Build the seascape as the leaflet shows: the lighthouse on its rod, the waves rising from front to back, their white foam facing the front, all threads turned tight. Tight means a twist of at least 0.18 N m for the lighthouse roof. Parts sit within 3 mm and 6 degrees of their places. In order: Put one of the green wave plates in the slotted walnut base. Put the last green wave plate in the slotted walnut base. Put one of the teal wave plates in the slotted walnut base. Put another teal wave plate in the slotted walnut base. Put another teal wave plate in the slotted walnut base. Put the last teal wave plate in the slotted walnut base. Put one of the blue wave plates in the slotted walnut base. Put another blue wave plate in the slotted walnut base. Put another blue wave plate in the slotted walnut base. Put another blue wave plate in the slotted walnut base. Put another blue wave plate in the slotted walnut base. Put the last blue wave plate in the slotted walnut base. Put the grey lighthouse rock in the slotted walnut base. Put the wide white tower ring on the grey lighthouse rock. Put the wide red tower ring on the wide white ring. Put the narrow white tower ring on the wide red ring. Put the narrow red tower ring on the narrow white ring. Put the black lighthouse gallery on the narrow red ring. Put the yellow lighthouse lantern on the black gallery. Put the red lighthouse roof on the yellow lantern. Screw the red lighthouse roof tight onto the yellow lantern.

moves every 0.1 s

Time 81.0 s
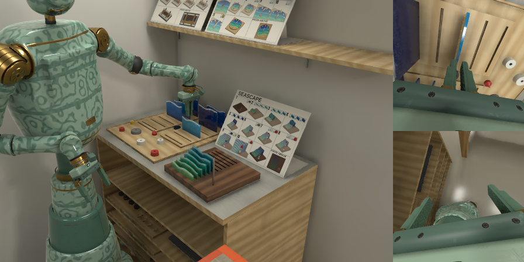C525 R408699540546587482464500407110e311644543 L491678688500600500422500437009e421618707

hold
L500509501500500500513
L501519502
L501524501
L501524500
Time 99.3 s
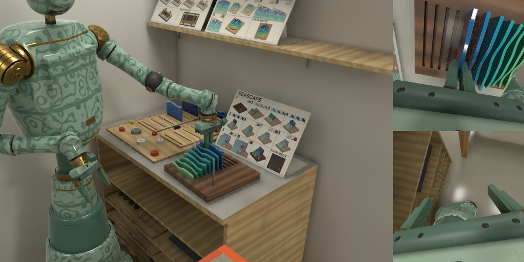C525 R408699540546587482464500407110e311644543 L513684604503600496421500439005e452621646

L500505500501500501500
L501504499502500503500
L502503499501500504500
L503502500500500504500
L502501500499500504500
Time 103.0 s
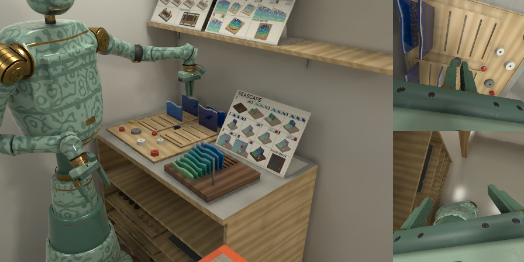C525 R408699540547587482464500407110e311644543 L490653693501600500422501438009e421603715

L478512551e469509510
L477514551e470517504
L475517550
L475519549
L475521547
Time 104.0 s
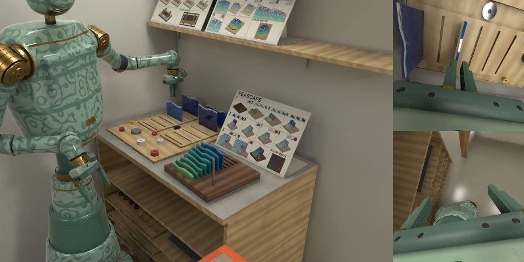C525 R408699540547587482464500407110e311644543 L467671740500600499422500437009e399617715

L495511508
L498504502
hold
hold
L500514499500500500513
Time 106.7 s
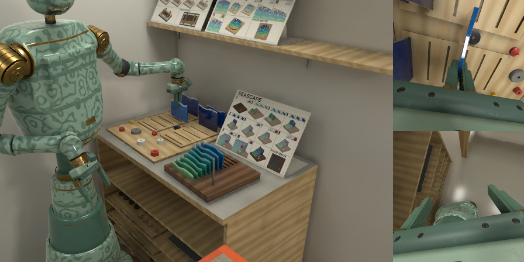C525 R408699540546587482464500407110e311644543 L475676717500600501422501437006e403621711

L520492447e519503493
L520492447499501500500e522503491
L520492446e524502490
L520492447e527502488
L520493447e528503484
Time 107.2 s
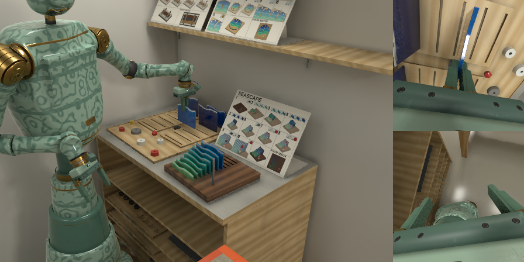C525 R408699540546587482464500407110e311644543 L486673689500600501422500438006e415623706

L520493447e529505479
L520493447
L520493446
L520493447
L520493448499501499500e528506464
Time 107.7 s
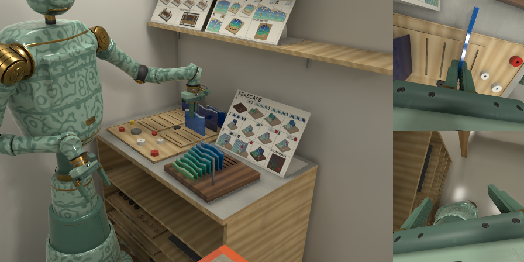C525 R408699540546587482464500407110e311644543 L496670664500600501422500437006e431625693

L520493448e527505460
L520493447500501500500e527502458
L520494448
L521495448
L520497447
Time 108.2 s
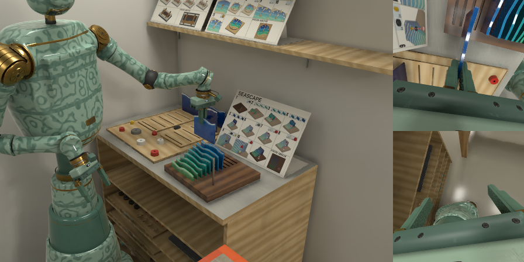C525 R408699540546587482464500407110e311644543 L508667633499600500421500438006e446625670

L519500447
L518503449
L517508454
L514513461500501499500
L509518474
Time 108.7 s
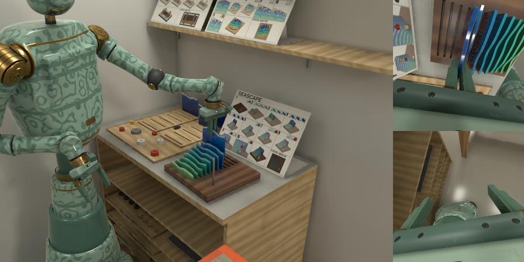C525 R408699540546587482464500407110e311644543 L517671611499600501421500439006e454618645

L505519486
L502513495499500499500
hold
L500501501
hold
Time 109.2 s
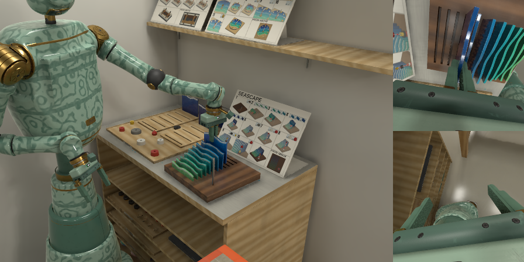C525 R408699540546587482464500407110e311644543 L518676607500600500421500439006e455616641

hold
hold
R499501500 L499499500
R499504500e499503499 Le500505501
R500507500e499507499 Le500508502
R500509500e500510500 Le501511502
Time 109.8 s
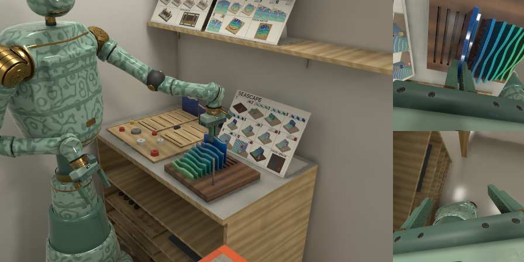C525 R408701540547587482464500407110e311646543 L518676607500600500421500439006e455618641

R500510500e499511500 Le502512503
R500513500e499514500 L500498500e502514503
R500516500e500516500 Le502516503
R500518500e500517500 Le503518502
R499519500e499518500 Le503519502
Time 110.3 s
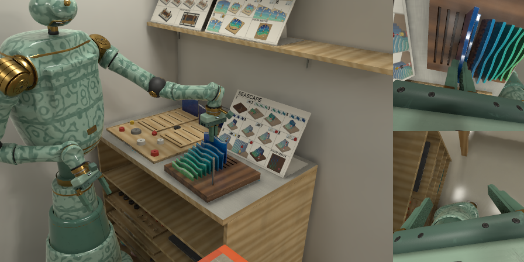C525 R408709540546587482464500407110e311653543 L518676607500600500421500439006e456626643

R499520500e499519499 Le504519502
R500521500e500520499 Le504519502
R500521500e500520499 L499499500e505519501
R500522500e500520499 Le505519501
R500522500e500519499 Le506518500
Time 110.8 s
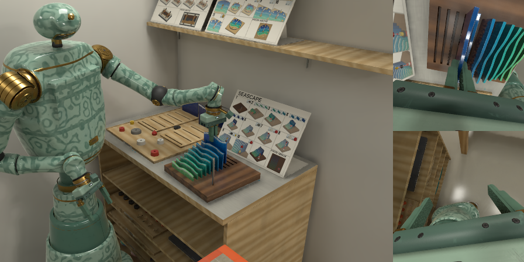C525 R408721540546587482464500407110e311664543 L518676607500600500421500439006e458636644

R500521500e500519499 Le506517500
R499520500e500519499 Le507516501
R499518500e499519500 L500500500e508515503
R500517500e500517500 Le508513504
R500515500e500515500 Le508510505
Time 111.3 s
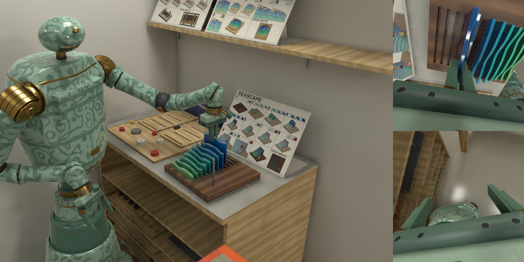C525 R408731540546587482464500407110e311674542 L518676607500600500421500439006e462645645

R500513500e500512499 L499500500e507507505
R500511500e500509499 Le506505505
R500508500e500507499 Le504503504
R500506500e500505500 L500500500
Re499503500
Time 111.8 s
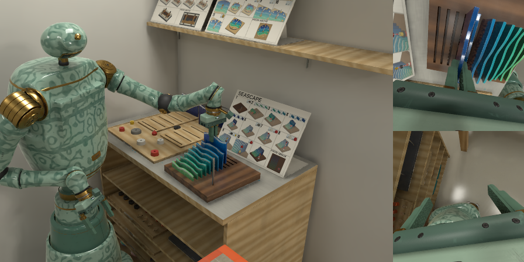C525 R409736540547587482464500407110e311679542 L518676607500600500421500439006e465647647

hold
hold
hold
L498500499
L497500498
L497499498e501497506
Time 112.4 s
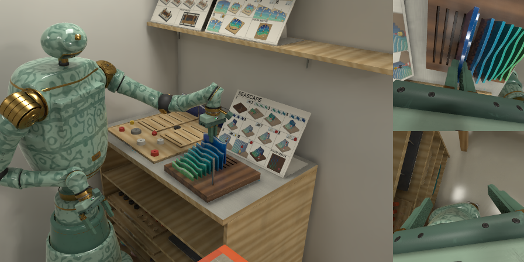C525 R409736540546587482464500407110e311679542 L518676606500600500421500439006e465647647

L497499498e502495507
L497499498e502496506
L497499498e501497505
L497499498e501497504
L497499498e501497504
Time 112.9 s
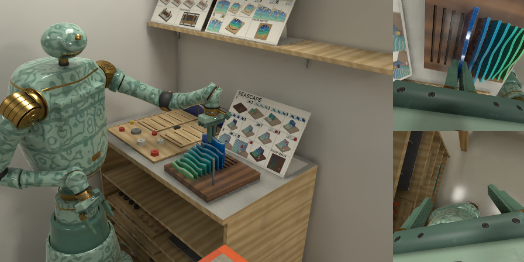C525 R409736540546587482464500407110e311679542 L516676605500600500421500439006e466645650

L497500498e501497504
L498500498e501496504
L498499499
L500499501
L505499504e502496502
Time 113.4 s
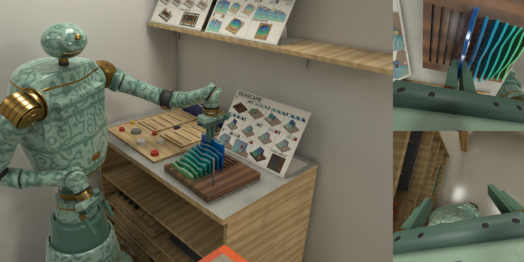C525 R408736540546587482464500407110e311679542 L516676605500600500421500439006e466644652

L509499507e503493504
L507499506e502495504
L503499503
hold
hold
L500500500
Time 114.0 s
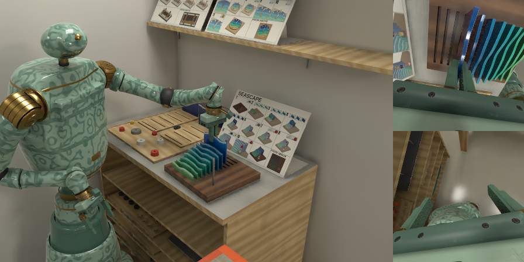C525 R408736540546587482464500407110e311679542 L518676607500600500421500439006e467642653

L499502500498500499500
L499503501497500498500
L499504501498500498500
L499505501498500498500
L500505500
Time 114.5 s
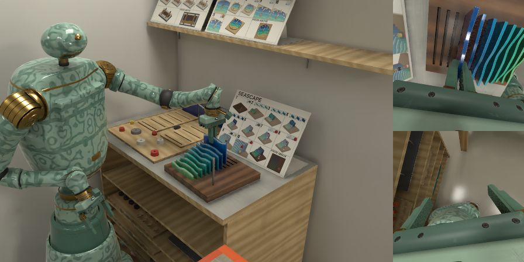C525 R408736540546587482464500407110e311679542 L518678607503600497421500439006e466645655

L500505500
L499505500
L499504500
L499504501
L498504502
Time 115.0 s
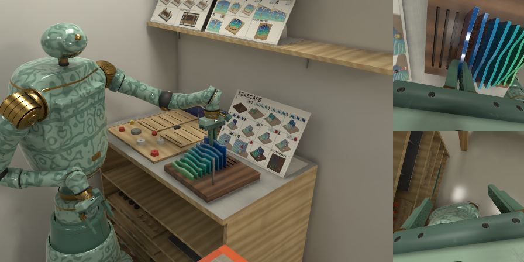C525 R409736540546587482464500407110e311679542 L518681607503600496421500439006e465647655

L499505502
L500505500501500501500
L501504499502500502500
L502503499502500503500
L502503499500500504500
